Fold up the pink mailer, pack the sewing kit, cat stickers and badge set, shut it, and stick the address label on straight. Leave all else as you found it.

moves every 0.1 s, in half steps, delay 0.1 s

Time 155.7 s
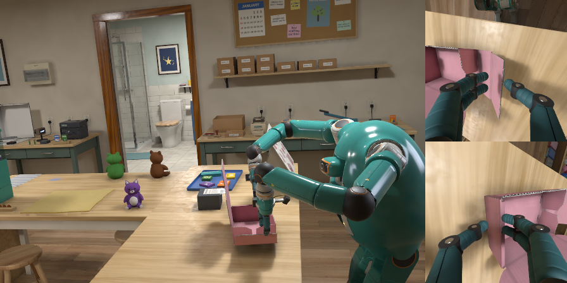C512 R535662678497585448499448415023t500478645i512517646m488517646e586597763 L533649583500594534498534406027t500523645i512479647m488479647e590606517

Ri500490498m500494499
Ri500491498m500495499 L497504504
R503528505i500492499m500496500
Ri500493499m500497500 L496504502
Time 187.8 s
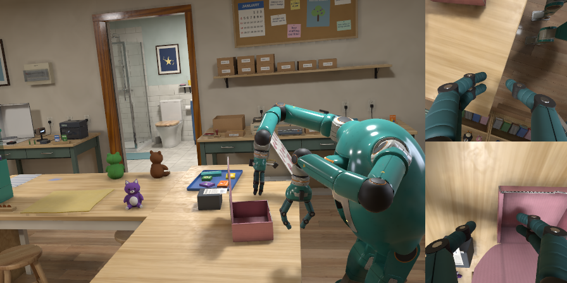C512 R536648689482598500504500400070t500456646i512543647m488543647e576574755 L561648583486599499599514505033t500525646i512476647m488475647e606602521

B485468537
B484466539
B483465541
B483463543
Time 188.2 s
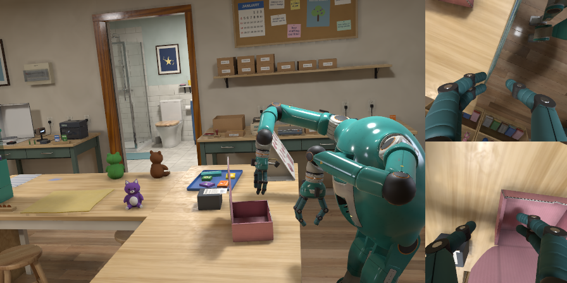C512 R538648690482598498515500401070t500456646i512543647m488543647e570574760 L574648588486599497598514515033t500525646i512476647m488475647e626602531

B482461545
B482461546
B482461546
B482461545
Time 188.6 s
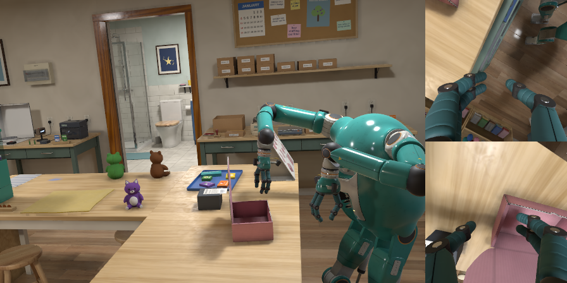C512 R540648692483598495528500404070t500456646i512543647m488543647e563574766 L590648595487599495595514528033t500525646i512476647m488475647e649602546

B482461545
B483463543
B483465541
B484466539
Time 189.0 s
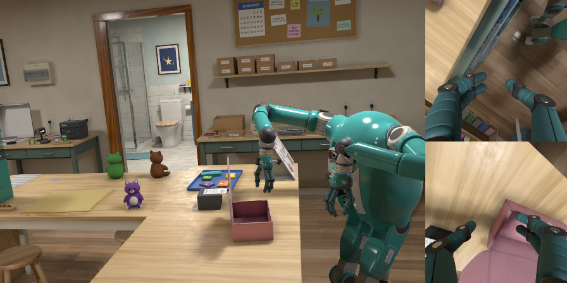C512 R543648694484598493541500409070t500456646i512543647m488543647e555574770 L605648605488599493590514541033t500525646i512476647m488475647e670602564

L500500500 B485469537
B487472534
B488475530
B489477526
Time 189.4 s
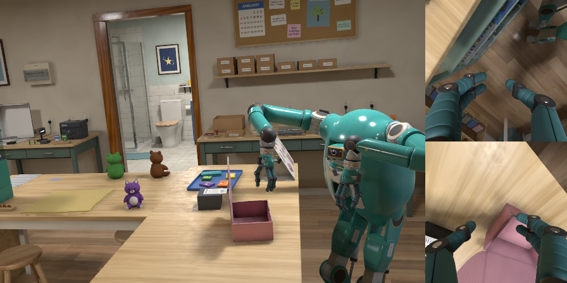C512 R544648695484598491550500413070t500456646i512543647m488543647e548574773 L615647614488599492586514550033t500525646i512476647m488475647e686602580

B490481522
B492485518
B495489513
B497493509
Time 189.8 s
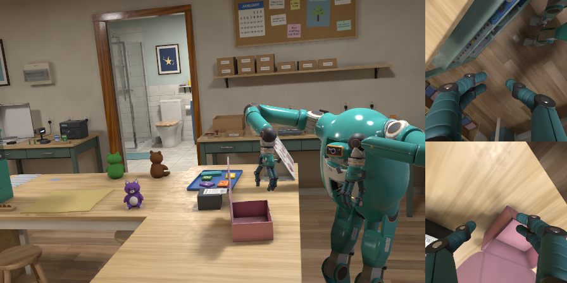C512 R545648697485598490557500418070t500456646i512543647m488543647e544574774 L623647621489599491581514557033t500525646i512476647m488475647e694602592

B498497504
hold
hold
hold
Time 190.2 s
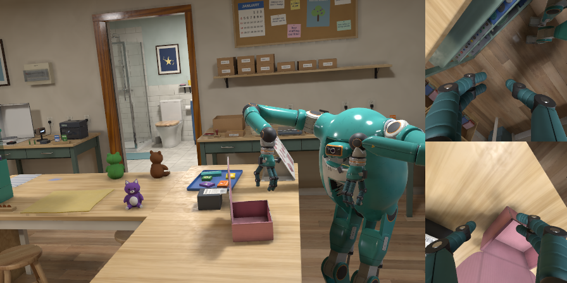C512 R546648697485598490558500419070t500456646i512543647m488543647e543574774 L624648622489599491580514558033t500525646i512476647m488475647e696602595

hold
hold
hold
R479504541501506502500
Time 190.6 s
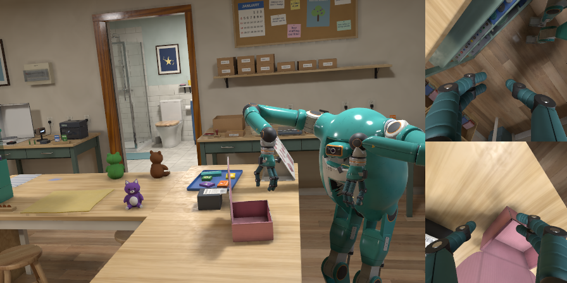C512 R546648697485598490558500419070t500456646i512543647m488543647e543574774 L624648622489599491580514558033t500525646i512476647m488475647e696602594

R456508580499512503500
R449510597499514503500
R452510598499514503500
R454510597499512503500
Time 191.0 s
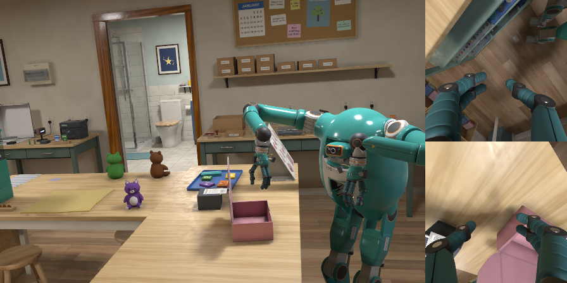C512 R538650710483598490552501415070t500456646i512543647m488543647e544574788 L624648622489599491580514558033t500525646i512476647m488475647e696602595

R458508597499512503500e534494586
R459506598499512503500e540490585
R461504598499510503500
R464506598501510502500
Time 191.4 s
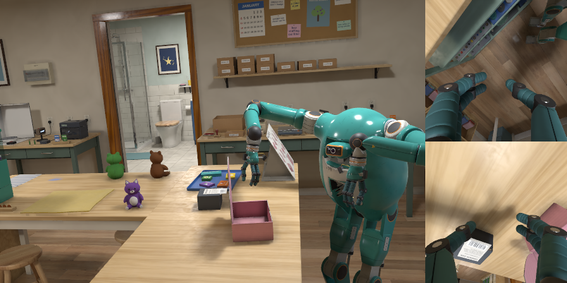C512 R529651731480598491544501410070t500456646i512543647m488543647e551574807 L624648622489599491580514558033t500525646i512476647m488475647e696602594

R465506600501510502500
R465504600499510503500
R465504600499512503500
R465506600501512502500
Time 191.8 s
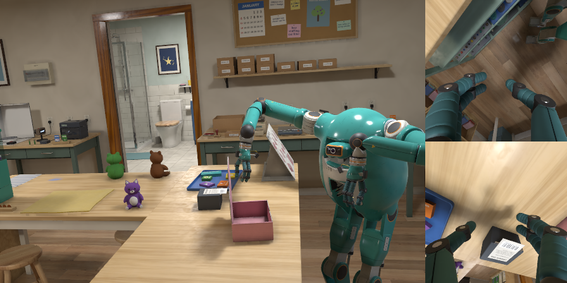C512 R521653753478597492537501407070t500456646i512543647m488543647e562573823 L624648622489599491580514558033t500525646i512476647m488475647e696602594

R464506598501510502500
R464506598499510503500
R465506600499510503500
R465504600499510503500
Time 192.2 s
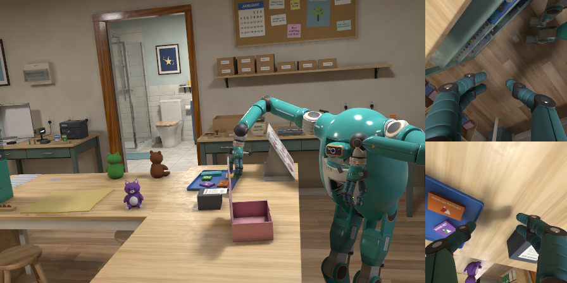C512 R514654772476597494531501405070t500456646i512543647m488543647e572572832 L624648622489599491580514558033t500525646i512476647m488475647e696602594

R464504598499510503500
R464506598501512502500
R464506598501512502500
R465504600499510503500
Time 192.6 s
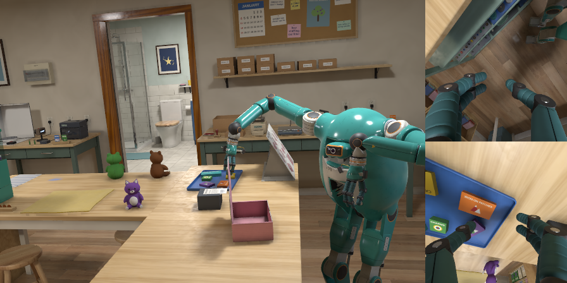C512 R506655794474597495523501403070t500456646i512543647m488543647e578571836 L624648622489599491580514558033t500525646i512476647m488475647e696602594

R466504597499510503500e509506509
R465504600499510503500
R463504597499510503500
R466510599501512502500
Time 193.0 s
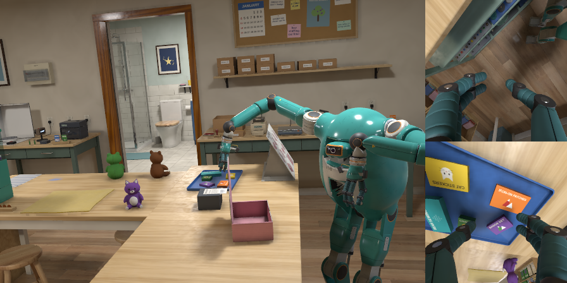C512 R497655818472596496515500401070t500456646i512543647m488543647e580571838 L624647622489599491580514558033t500525646i512476647m488475647e696602595

R464506598502510504500
R464504598500510504500
R464506598499510503500
R465508600501512502500
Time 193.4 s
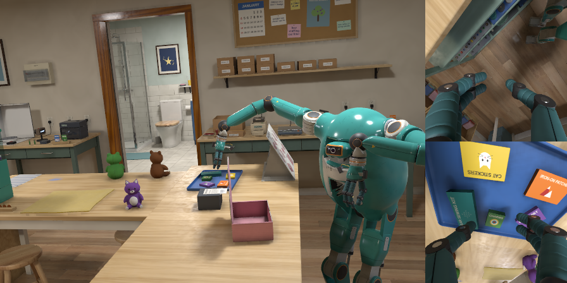C512 R489657840470596498507500400070t500456646i512543647m488543647e575573835 L624648622489599491580514558033t500525646i512476647m488475647e696602595

R467506592501510502500
R478502557499506503500
hold
R499498503
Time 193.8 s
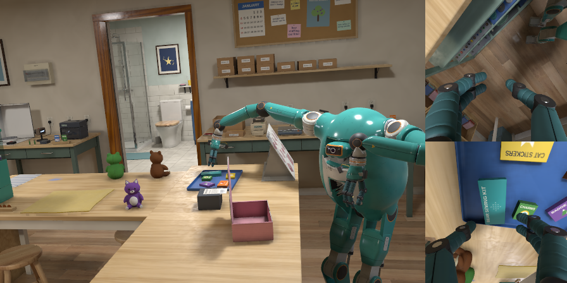C512 R483658858470595500500500400070t500456646i512543647m488543647e565580829 L624648622489599491580514558033t500525646i512476647m488475647e696602595

hold
R500504500
R499528498
R499554498
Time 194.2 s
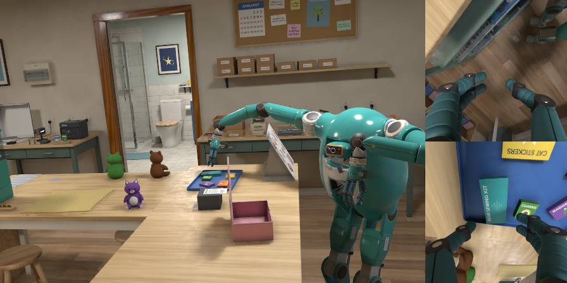C512 R483658858469595500500500400070t500456646i512543647m488543647e565580829 L624648622489599491580514558033t500525646i512476647m488475647e696602595

R498560501
R498552501
R500548500e496530497
R502542499e497530504
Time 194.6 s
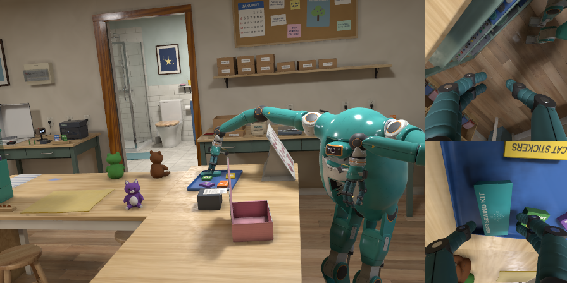C512 R482669858469595500500500400070t500456646i512543647m488543647e562586827 L624648622489599491580514558033t500525646i512476647m488475647e696602595

R503526501
hold
hold
hold
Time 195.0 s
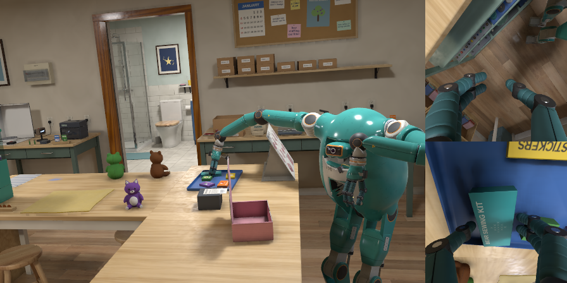C512 R482675858469595500500500400070t500456646i512543647m488543647e562590827 L624648622489599491580514558033t500525646i512476647m488475647e696602594

Rt500504500i500496500m500496500
Rt500505500i500495500m500495500
hold
Rt500505500i500495500m500495500
Rt500505500i500495500m500495500
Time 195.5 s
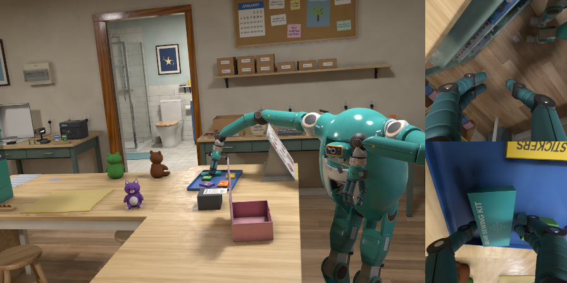C512 R482675858469595500500500400063t500460646i512540646m488539647e562590827 L624648622489599491580514558033t500525646i512476647m488475647e696602594

Rt500505500i500495500m500495500
Rt500505500i500495500m500495500
Rt500500499i500495500m500500499
Rt500499500i500495500
Ri500495500
hold
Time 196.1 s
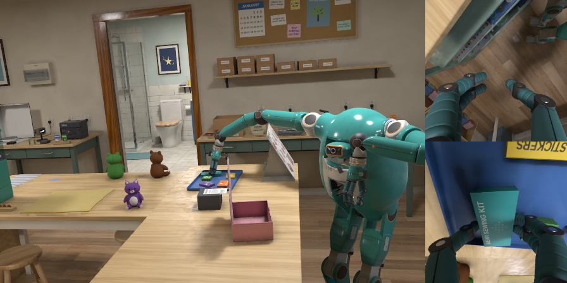C512 R482675858469595500500500400057t500462646i512536646m488536646e562590827 L624648622489599491580514558033t500525646i512476647m488475647e696602594

Ri500495500m500500501
Rt500503499i500498500m500498500
Rt500508499i500495500m500495500
Rt500512498i500492499m500492499
Ri500491499m500492499
R499496503t500511498i500489499m500490499
R499466503t500511498
R500430496
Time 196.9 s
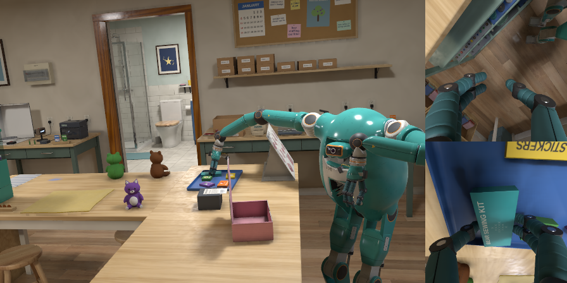C512 R483675858469595500500500400054t500465645i512535647m488535646e562590827 L624648622489599491580514558033t500525646i512476647m488475647e696602594

R508420477i500490498
R517432455
R527454427502500499500
R533474408501502497500
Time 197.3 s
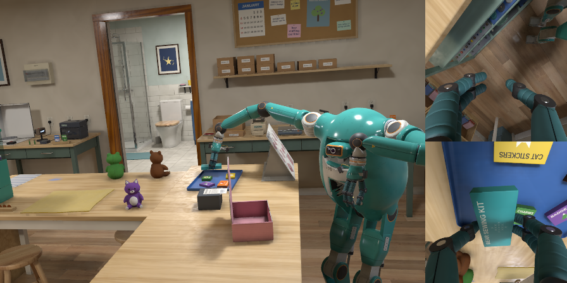C512 R484660853469595500500500400053t500464645i512535647m488535647e569578831 L624647622489599491580514558033t500525646i512476647m488475647e696602594

R536486397
R538492396
R538494396
R538496396499500498500
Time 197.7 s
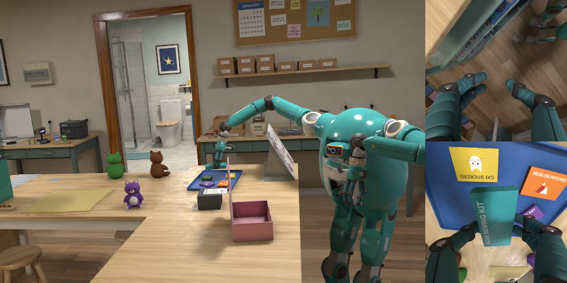C512 R492656832469595501499501400053t500464645i512535647m488535647e578571836 L624648622489599491580514558033t500525646i512476647m488475647e696602594

R538496396
R538496396
R538494396501502497500
R538494396
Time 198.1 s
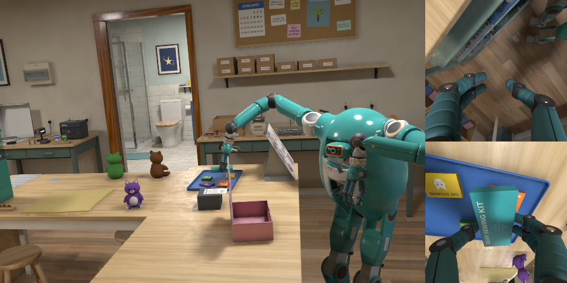C512 R500655809470595501499500400053t500464645i512535647m488535647e580569836 L624648622489599491580514558033t500525646i512476647m488475647e696602594

R538496396
R537496394498500496500
R537494394
R536494397
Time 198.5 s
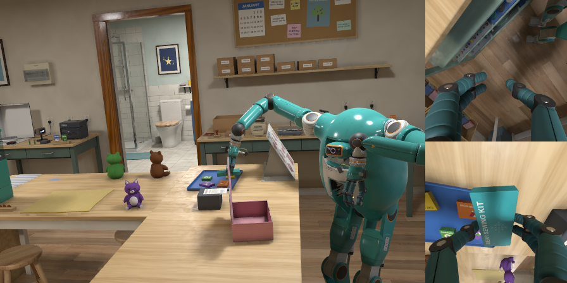C512 R509654786471596501498501400053t500464645i512535647m488535647e575570834 L624648622489599491580514558033t500525646i512476647m488475647e696602594

R538494396
R538494396499502498500
R538494396
R537496394
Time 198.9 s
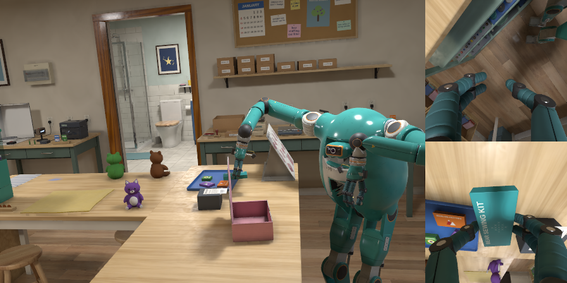C512 R517653764472596501498500400053t500464645i512535647m488535647e565575827 L624648622489599491580514558033t500525646i512476647m488475647e696602594

R537496394499500498500e441524432
R535494395
R532494395499500498500
R531498396
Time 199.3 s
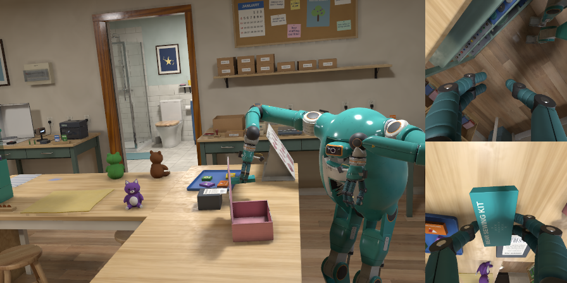C512 R525652741473596501497500400053t500464645i512535647m488535647e553581812 L624647622489599491580514558033t500525646i512476647m488475647e696602595

R524498392
R517498391
R512500390499500498500e471516389
R505500389
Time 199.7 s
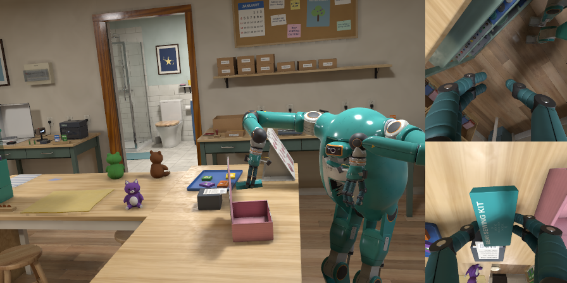C512 R530651718474597501497500400053t500464645i512535647m488535647e543587791 L624648622489599491580514558033t500525646i512476647m488475647e696602595

R497500388
R491500389500502500500
R489504390
R490504392499500498500
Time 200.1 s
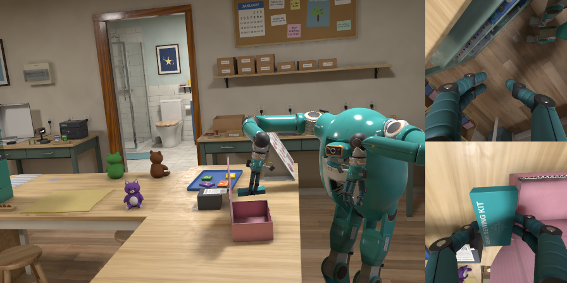C512 R530651693475597501496500400053t500464645i512535647m488535647e540590767 L624647622489599491580514558033t500525646i512476647m488475647e696602594

R486500392
R484500393
R482500394
R482500398
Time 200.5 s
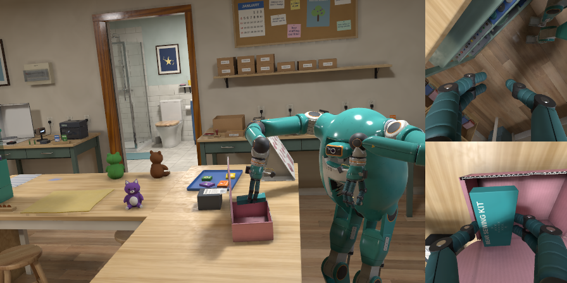C512 R527652670476597501496500400053t500464645i512535647m488535647e545593743 L624648622489599491580514558033t500525646i512476647m488475647e696602594

R488500439
R494500480
R496498500
hold
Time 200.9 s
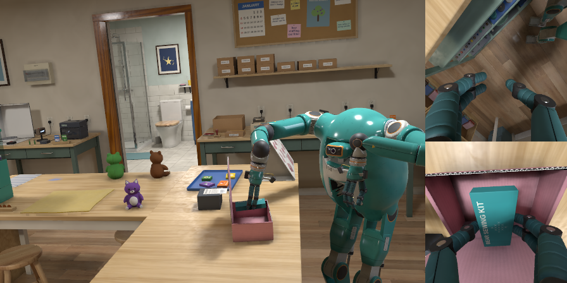C512 R525652656476597501496500400053t500464645i512535647m488535647e553594729 L624648622489599491580514558033t500525646i512476647m488475647e696602594

R500506500
R500540500e502514499
R500574500e504532495
R500586500
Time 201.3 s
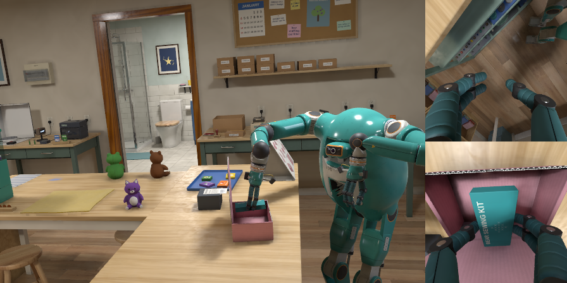C512 R525655656475597501496500400053t500464645i512535647m488535647e553595729 L624648622489599491580514558033t500525646i512476647m488475647e696602595

R500584500
R500564500
R500544500
R500522500
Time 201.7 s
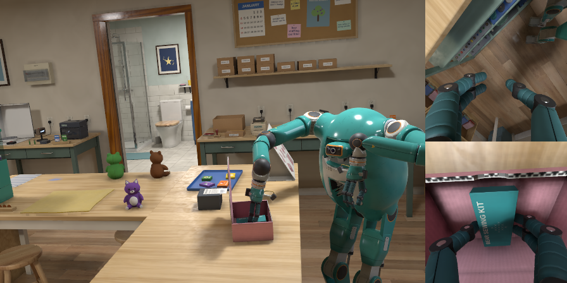C512 R525672656475597501496500400053t500464645i512535647m488535647e554604728 L624648622489599491580514558033t500525646i512476647m488475647e696602595

R500508500
hold
hold
hold
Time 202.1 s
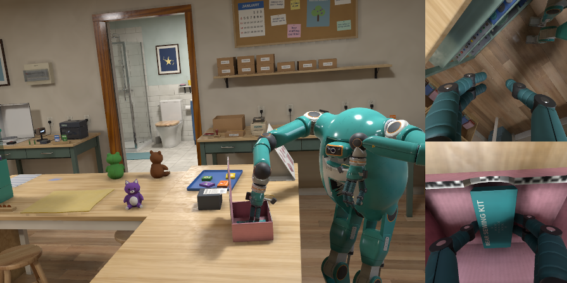C512 R525675656475597501496500400053t500464645i512535647m488535646e555606727 L624648622489599491580514558033t500525646i512476647m488475647e696602595

Rt500509499i500493499m500493499
Rt500503500i500497500m500498500
Rt500499500i500501500m500501500
Rt500498500i500502500m500502500
Rt500497500i500504500m500503500
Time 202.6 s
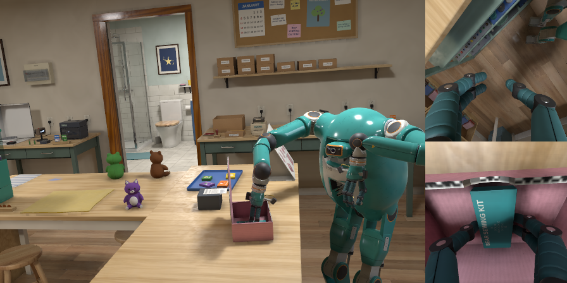C512 R525675656475597501496500400055t500463646i512535647m488535646e555606727 L624648622489599491580514558033t500525646i512476647m488475647e696602595

Rt500496500i500504500m500504500
Rt500494500i500506500m500507500
Ri500505500
hold
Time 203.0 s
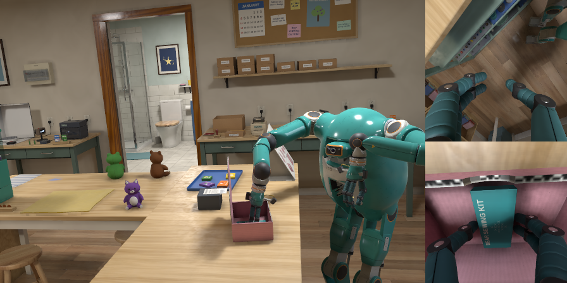C512 R525675656475597501496500400064t500459646i512540647m488539647e555606727 L624648622489599491580514558033t500525646i512476647m488475647e696602595

hold
R500494500
R503460501
R504422503
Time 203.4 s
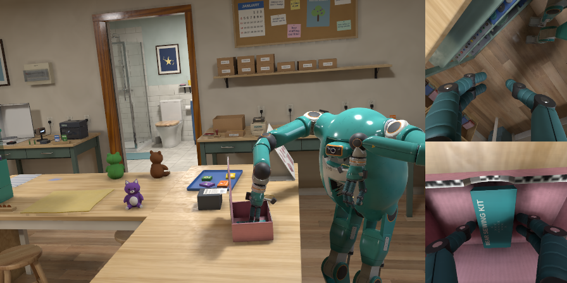C512 R525675656475597501496500400070t500456646i512543647m488543646e555606727 L624648622489599491580514558033t500525646i512476647m488475647e696602595

R506404506e486444512
R508410519e483444523
R510438553
R511466589
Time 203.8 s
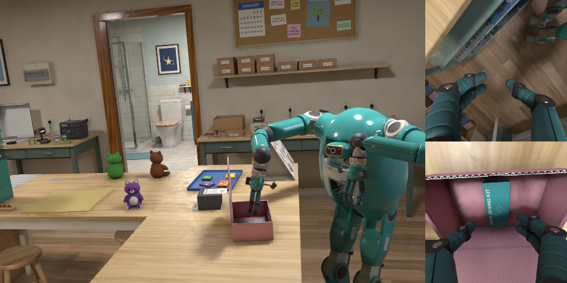C512 R526659657475597500496499400070t500456646i512543647m488543646e551595731 L624648622489599491580514558033t500525646i512476647m488475647e696602595

R512488609
R513494611502504499500
R511498612502512499500
R511498610502520499500
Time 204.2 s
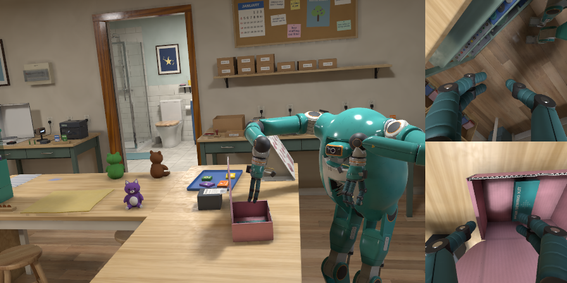C512 R528652676475597500496499400070t500456646i512543647m488543646e543592753 L624648622489599491580514558033t500525646i512476647m488475647e696602595

R509498611501526497500e492486597
R507498612499526498500e499482600
R506500610499526498500e507484598
R504500611501528497500
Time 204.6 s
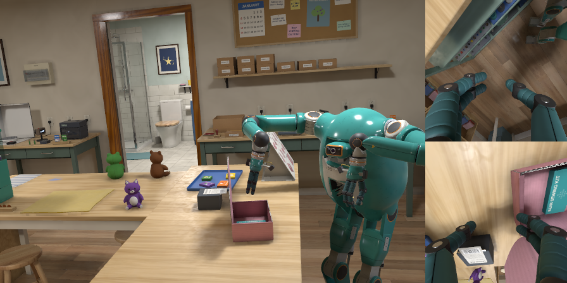C512 R531651703476597504479499402070t500456646i512543647m488543646e540589775 L624648622489599491580514558033t500525646i512476647m488475647e696602595

R499500609501528497500
R494504609501530497500
R489504608499532498500
R486506607499532498500
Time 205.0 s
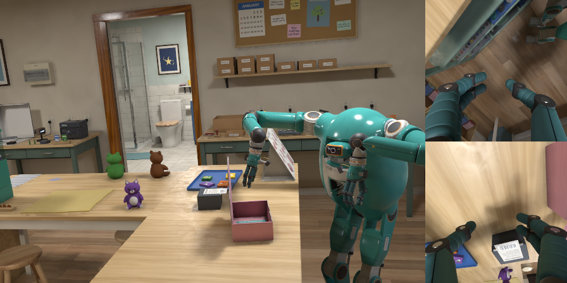C512 R531651724478597508461498408070t500456646i512543647m488543646e545586796 L624648622489599491580514558033t500525646i512476647m488475647e696602595

R485506605499532498500
R484506606499532498500
R482506607500532500500
R481506605500530500500
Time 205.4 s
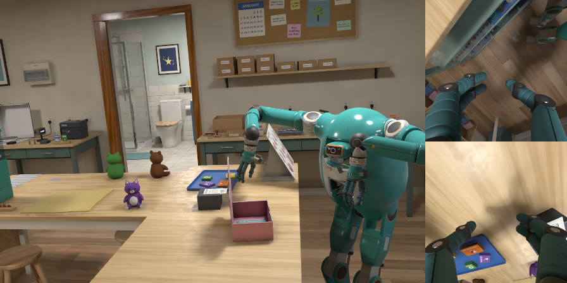C512 R527653750482598512438498422070t500456646i512543647m488543646e554581815 L624648622489599491580514558033t500525646i512476647m488475647e696602595

R481506605499530498500
R481506605499532498500
R482506607499532498500
R482508607499532498500
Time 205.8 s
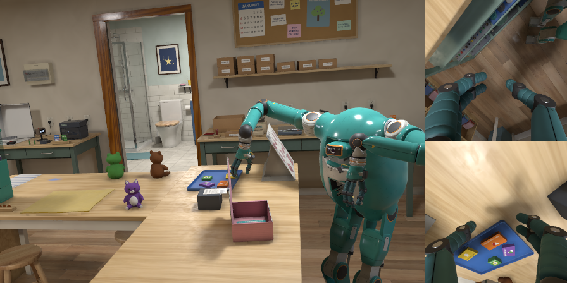C512 R524654771485598515423498436070t500456646i512543647m488543646e566575827 L624648622489599491580514558033t500525646i512476647m488475647e696602595

R484506606499532498500
R484506606500532500500
R482506607500532500500
R481506605499532498500
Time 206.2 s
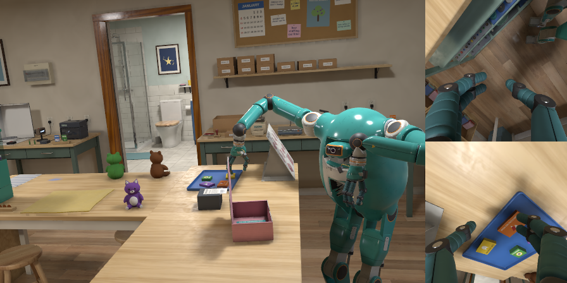C512 R520656797491598517409498459070t500456646i512543647m488543646e576570834 L624648622489599491580514558033t500525646i512476647m488475647e696602595

R482506607499532498500
R481508605500530500500e514500509
R480506608500532500500
R483506604499532498500
